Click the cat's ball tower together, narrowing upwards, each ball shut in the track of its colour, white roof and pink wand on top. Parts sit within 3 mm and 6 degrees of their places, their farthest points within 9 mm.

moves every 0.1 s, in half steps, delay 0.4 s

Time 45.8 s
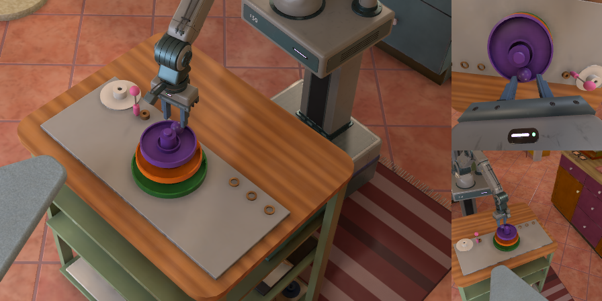C550 R478855569500600500416500555040e528754630

R461506554500540500500
R461512554500538500500
R456512555500538500500
R458512554500538500500
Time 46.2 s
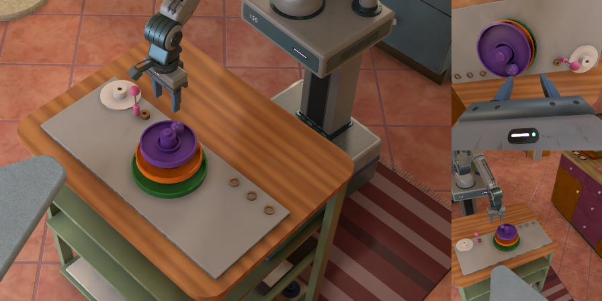C550 R472846577500600500434500575057e530749635

R459512555501540501500
R459512555503540500500
R459512555500540500500
R456512555500538500500
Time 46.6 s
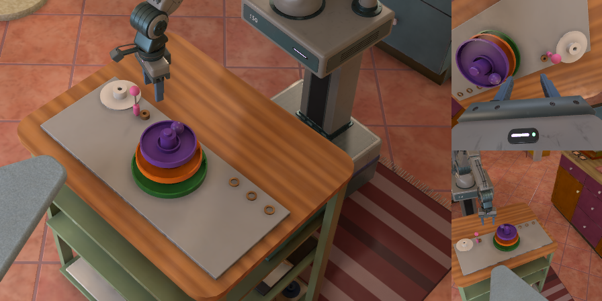C550 R463848588500600499457501590057e528748639

R459514555500538500500
R459516552501538501500
R462522552501538501500
R463530551501538501500
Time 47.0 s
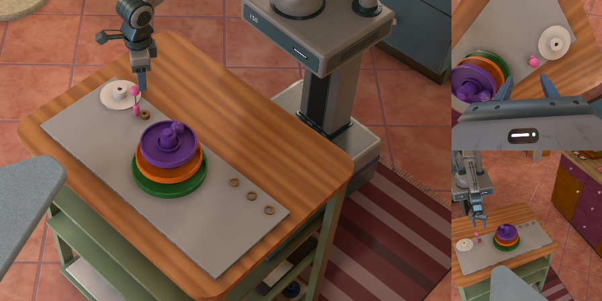C550 R454851599500600499483501599057e524748641

R465544549500530500500
R466564545500516500500
R470582541500506500500
R481594526
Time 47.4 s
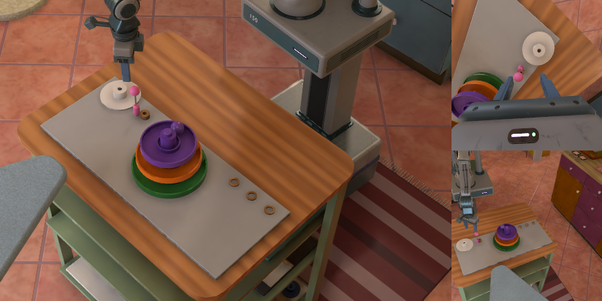C550 R445854610500600500510500599057e520749643

R492586514
R500562506
R504536501
R504518498
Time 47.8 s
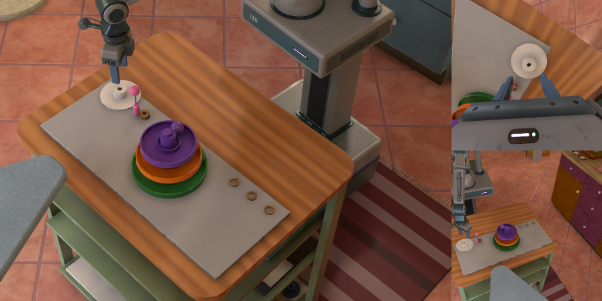C550 R438867620501600500521500598057e513755644

R504510498
hold
hold
hold
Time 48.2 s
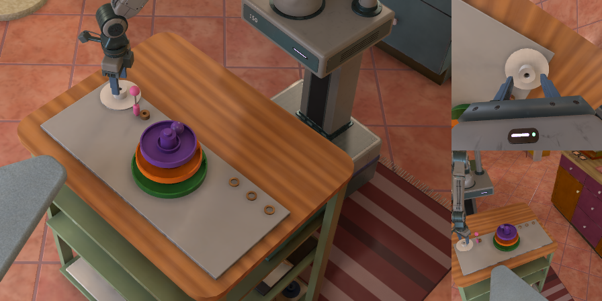C550 R437879621500600500521500598057e507762642

hold
R504500498
R507498498
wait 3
R503522500
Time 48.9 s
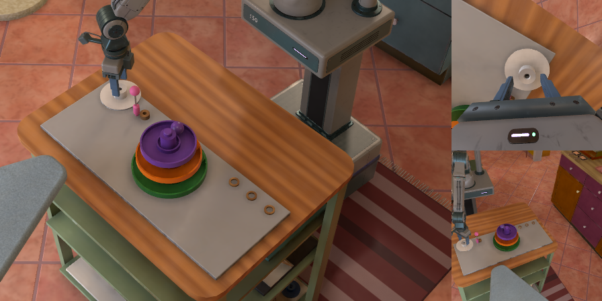C550 R437880621500600500521500598057e507763642

R503540500
R501542501
R501528501
R503512500
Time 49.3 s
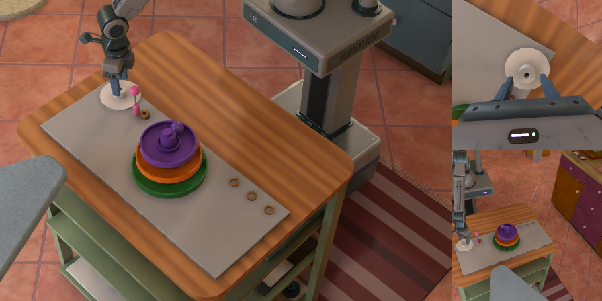C550 R437879621500600500521500598057e507762642

hold
hold
R506500500500500500460
R506500500500500500460
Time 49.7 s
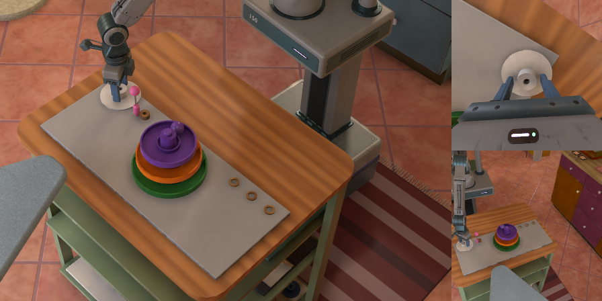C550 R437886621500600500521500598057e504766641

R503502500500500500460
R503502500500500500490
R503502500501500501490
R504502498501500501490
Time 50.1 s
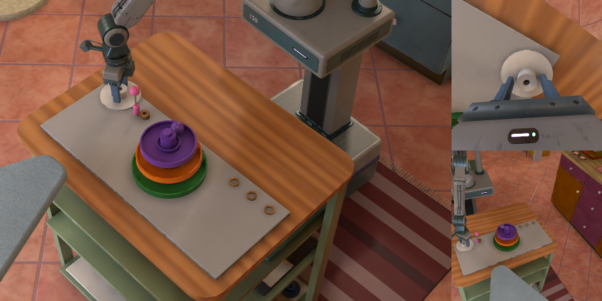C550 R437887621500600500521500598043e504767641

hold
R504502498500500500500
hold
hold
hold
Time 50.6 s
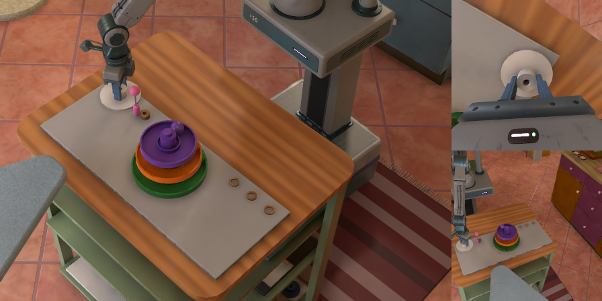C550 R437886621500600500521500598039e504767641

R499468504500498500500
R493434510501494501500
R485402519501490501500
R485394522500488500500
R489388509500486500500
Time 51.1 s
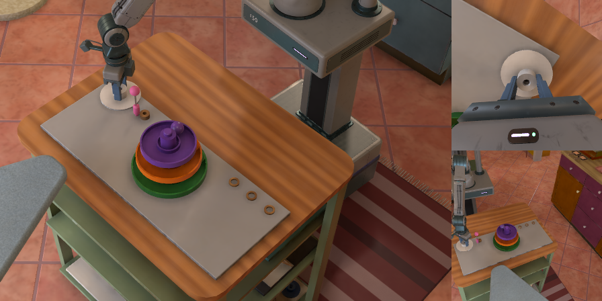C550 R437887621500600500521500598039e504767641

R504394490500484500500
R528416452501484501500
R547442423501484501500
R561464406501484499500
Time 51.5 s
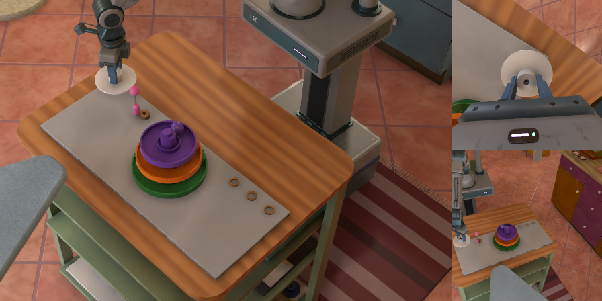C550 R434870624500600500515500599039e508758646

R565476402501484499500
R565482402500486500500
R565482402500486500500
R565482402500484500500
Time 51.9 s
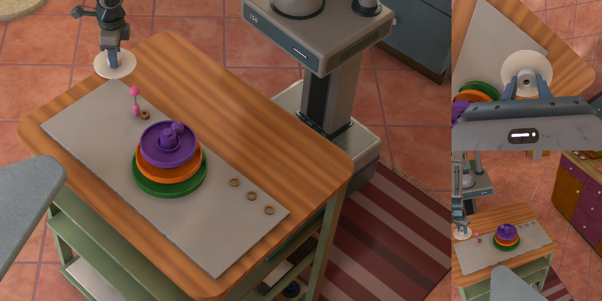C550 R438852617500600500504500600039e516751647

R565482402500484500500
R565482402500484500500
R565480402500486500500
R565480402500486500500
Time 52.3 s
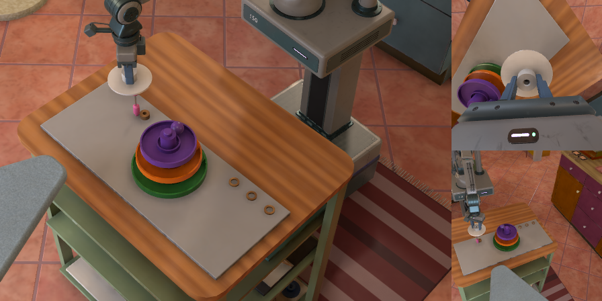C550 R450847597501600500493500600039e522750640

R563486403500486500500
R558506415500488500500
R549526431499492501500
R531534458
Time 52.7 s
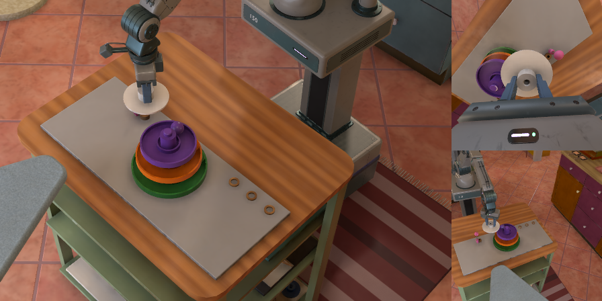C550 R462843577501600500482500598039e527752632

R514530483
R504522498
hold
hold
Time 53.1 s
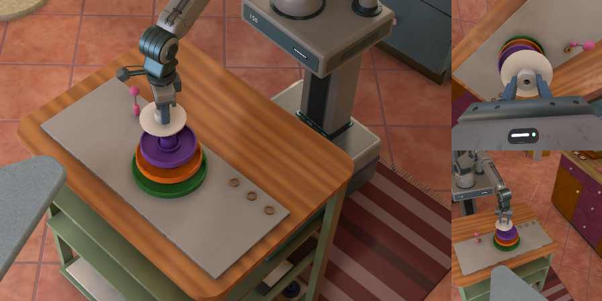C550 R473843559501600500474500597039e531758623

hold
R503502500
hold
hold
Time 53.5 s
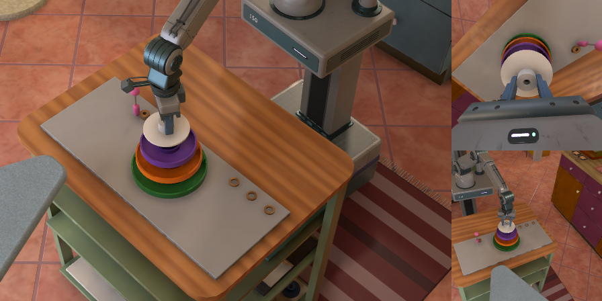C550 R474848557500600500473500596039e531760621

R507508498
R510514498
R510520498
R507522498
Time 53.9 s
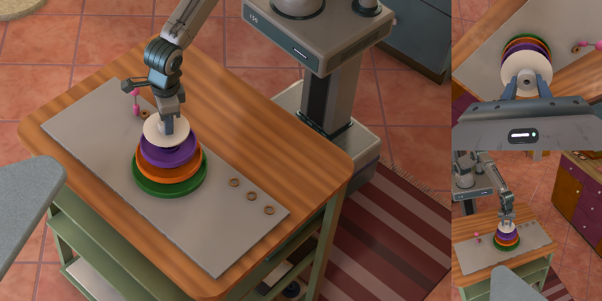C550 R474848557500600500473500596039e531760621

R506526500
R503526500
R503530500
R503538500
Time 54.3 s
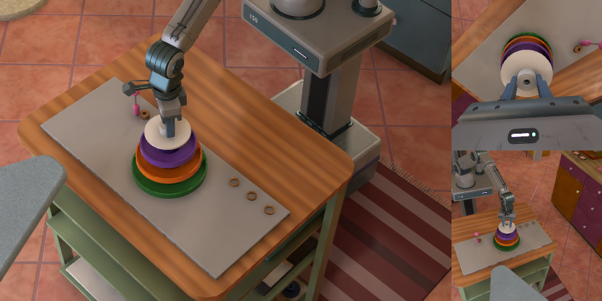C550 R474851557500600500474500596039e531761621

R503544500
R503550500
R503550500501500499500
R503550500
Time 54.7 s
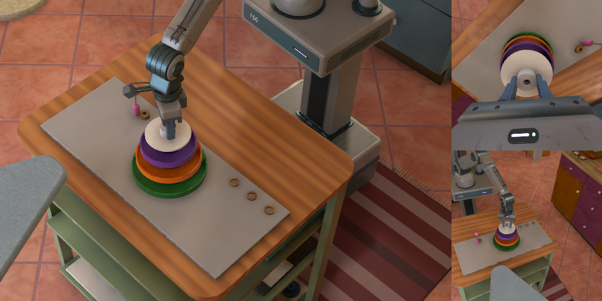C550 R475852557500600500474500596039e530762620

hold
R504550498
hold
R504538498
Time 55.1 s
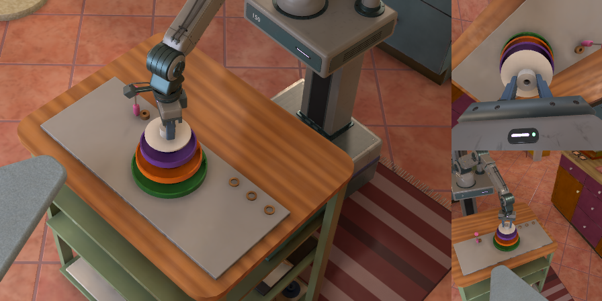C550 R474852557499600500474500596039e529763620

R504520498
R506508500
R506502500
R506500500
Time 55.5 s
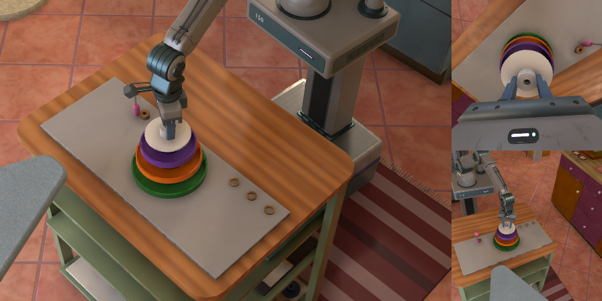C550 R475852557499600500474500596039e527764620

R506500500
hold
R507500498
R506500500
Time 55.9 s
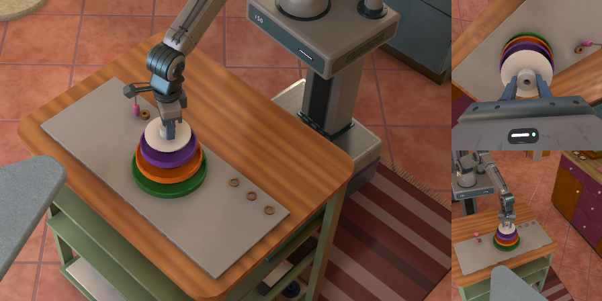C550 R474852557500600500474500596039e528764621

R510500498500500500500 B500500500
hold
hold
R508498500500500500500
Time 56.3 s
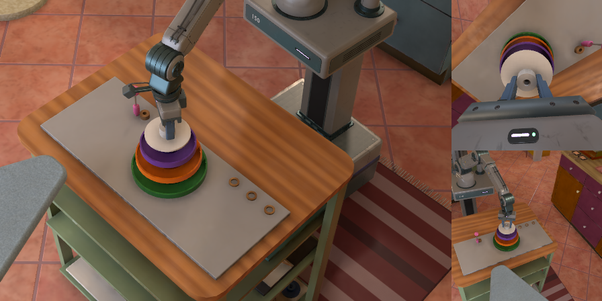C550 R474852557500600500473500596039e529762620

R510498498500500500511
R507498498
hold
hold
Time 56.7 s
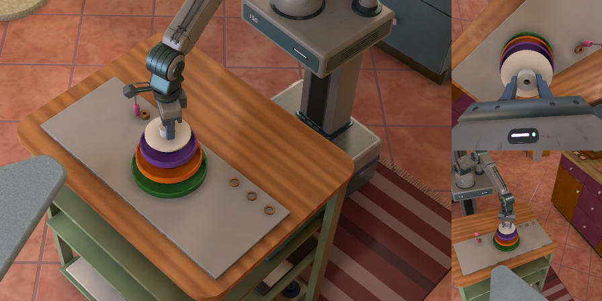C550 R474852557500600500473500596039e531761620

R506502500
R501476501500500503500
R499444504499500507490
R490450531496500519500
R485490568494500527500
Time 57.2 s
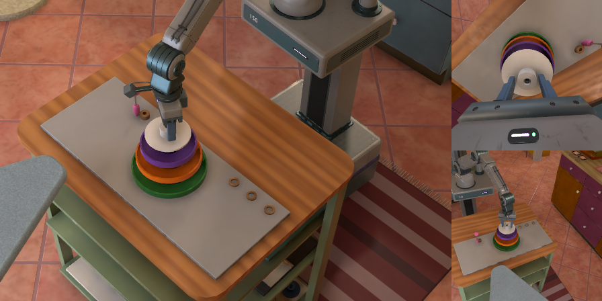C550 R475852556500600499473500596050e531761621

R479526595493500531500
R476540604491500533500
R479546604491498533500
R481546602491498533500
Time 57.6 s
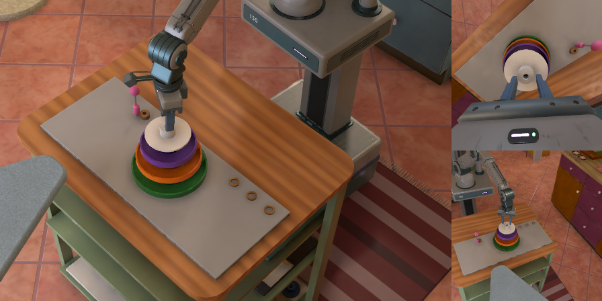C550 R474844559494600498473500596040e534756624

R479546604491500533500
R479548601491500533500
R477556586494500527500
R474564566496500519500
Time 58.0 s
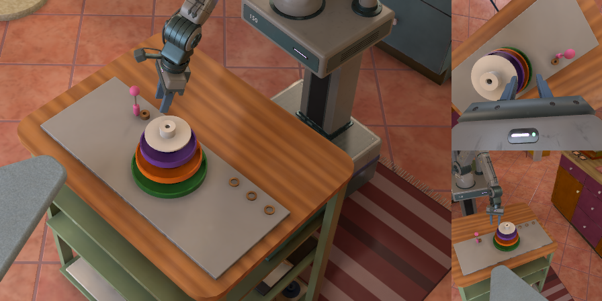C550 R468850579472596492473500596040e542744633

R474558539
R481544518
R490526502
R500516497
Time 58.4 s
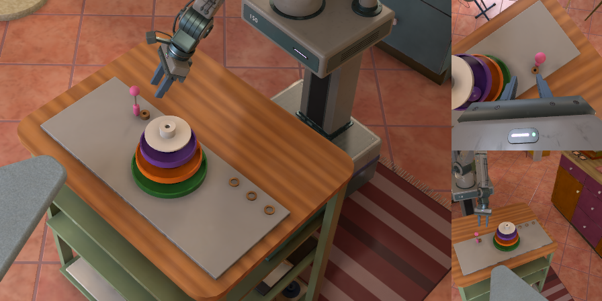C550 R463860599453587486473501596040e550743632

hold
hold
hold
R493526496
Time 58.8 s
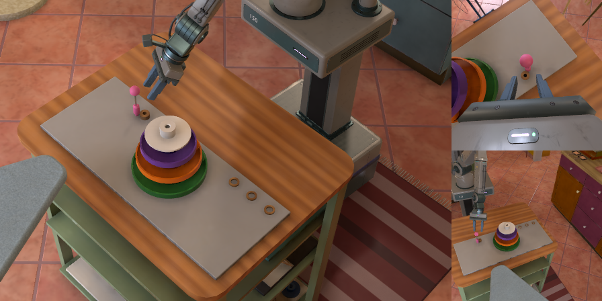C550 R458868605449585486473500596040e545748627

R480548492
R469564490
R467562491
R477548495
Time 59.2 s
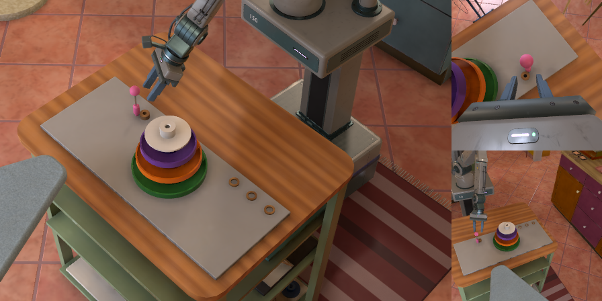C550 R458869605449585486473500596040e545748627

R489534495499500501500
R498518496
hold
hold
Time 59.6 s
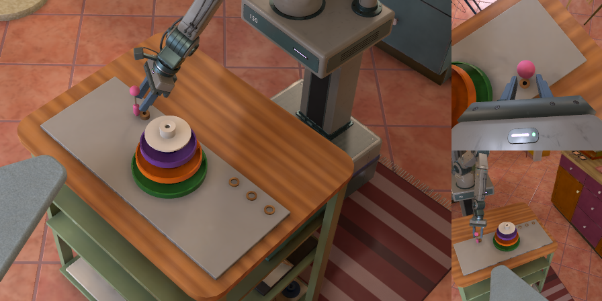C550 R451879603449585486473500596040e537757622

R507502498501500499460
hold
hold
hold
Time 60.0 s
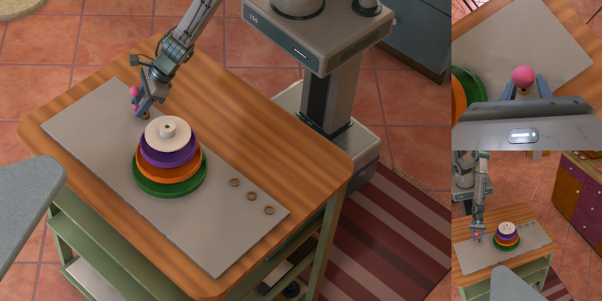C550 R448883603449585486473500596040e534760620

hold
hold
R506470500
R507434498501498501500
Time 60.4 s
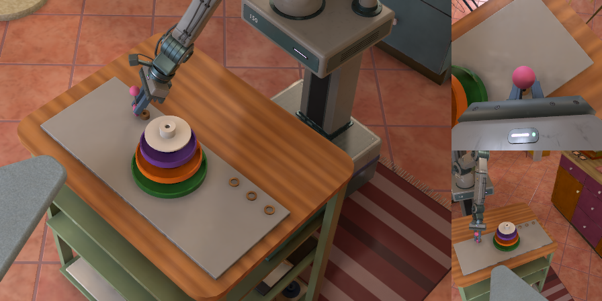C550 R448883603449585486473500596016e533760620

R508404497501494501500
R514398488501492501500
R522402465500490500500
R536416441500490500500
R548436419501490501500
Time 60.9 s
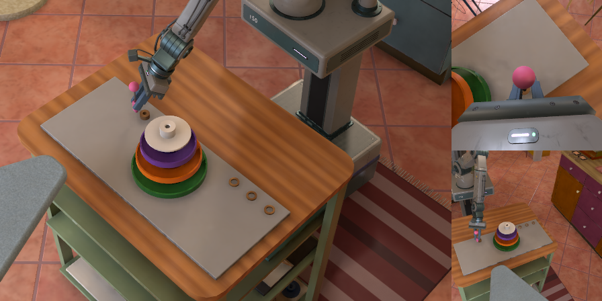C550 R448876603449585486473500596016e535755624

R556454408501492501500
R558462403501492501500
R556462405501490499500
R556462405500490500500
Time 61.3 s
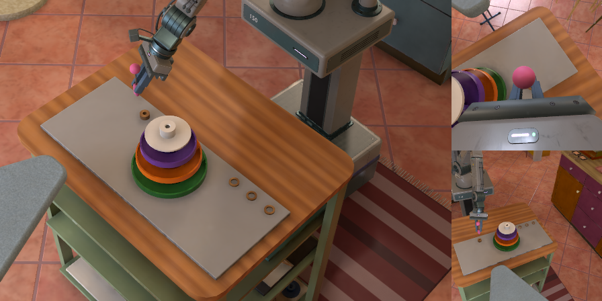C550 R452856597450585482467501594016e542743635

R555462406500490500500e472510498
R555464409501492501500e470512494
R548470419500492500500e469514493
R535492445e466516490
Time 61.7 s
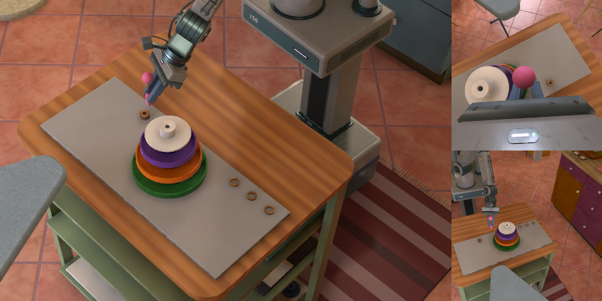C550 R462846578451585479461500592016e550742633

R520512472
R510518490
R506512497
hold
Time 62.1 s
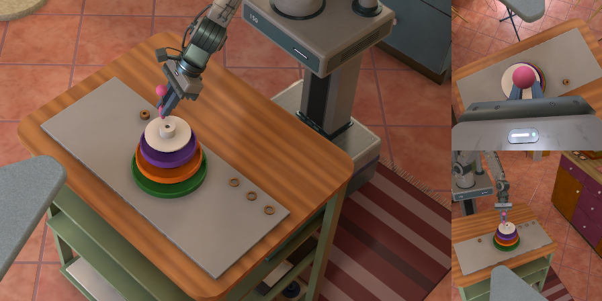C550 R471838560453585476456500590016e553743630

R506504500
hold
hold
hold
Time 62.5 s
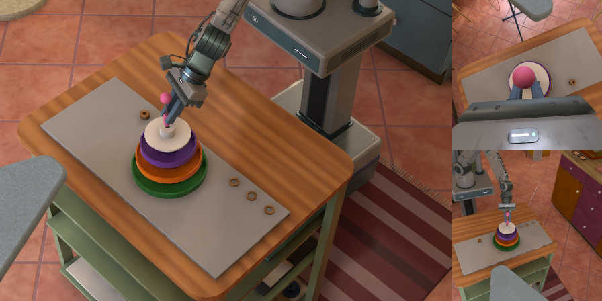C550 R473840556453585476455500589016e553745628

R504508501
R504516504
R504522504
R506526500
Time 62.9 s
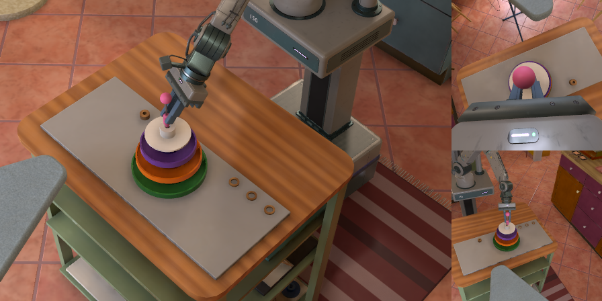C550 R473840556453585476455501589016e554745628

R504528498
R504530498
R504534498
R504542498
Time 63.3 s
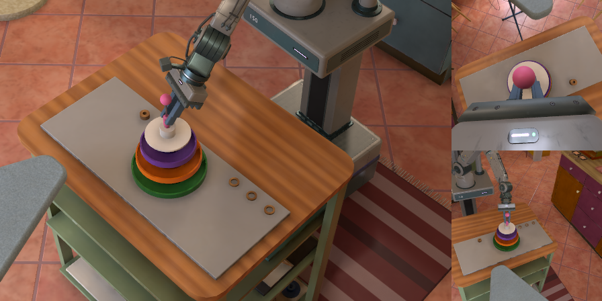C550 R473842556453585476455500589016e554745627

R504548498
R503552497
hold
R503552497504498493500
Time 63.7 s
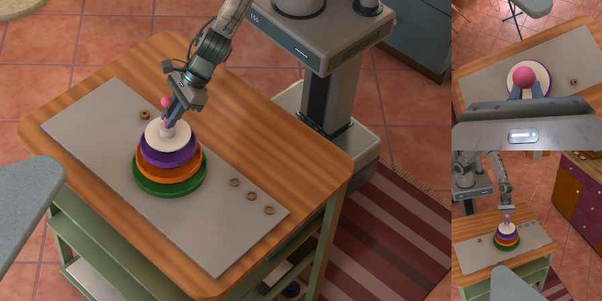C550 R473844557452584475455501589016e554747625

hold
hold
R504532498
R506514497
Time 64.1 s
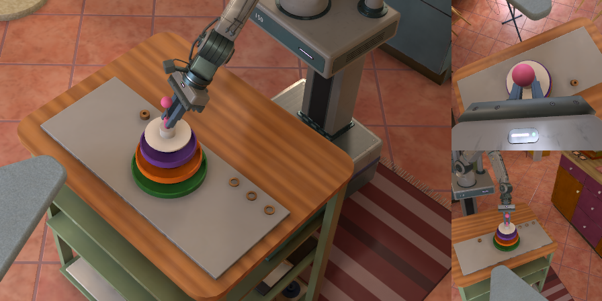C550 R473844557450583475456500590016e552748625

R506506497
R504502498
hold
R506500497
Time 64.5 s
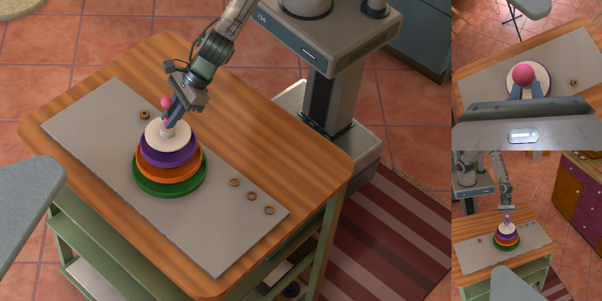C550 R473844557450583475455500590016e550748625

R506500497
hold
R504500498
R503500497500500497519
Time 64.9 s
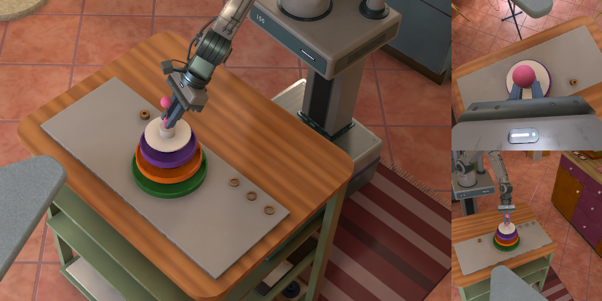C550 R473844557452584476455500589016e549747626

hold
R504502498
R506504500500500500500
R516486504
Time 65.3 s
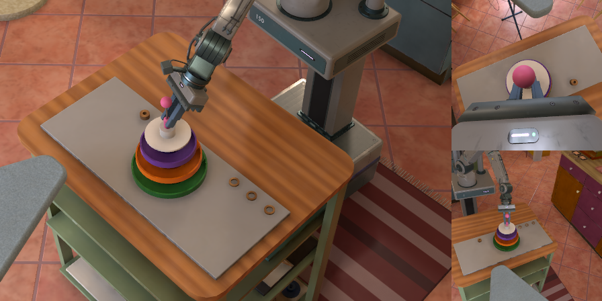C550 R473844557452585476454500589016e549747626

R530458512
R546426518501500501535
R555408524
R559404522
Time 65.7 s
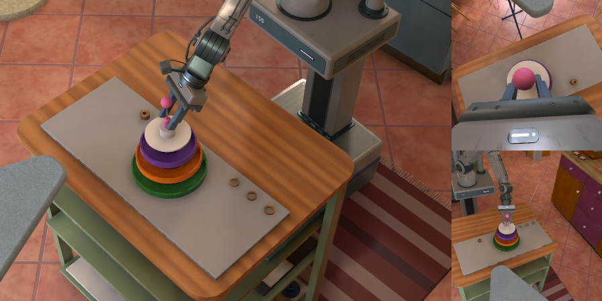C550 R473844556453585476455500589035e549747627

R557406524
R549422518
R539444511
R526472505
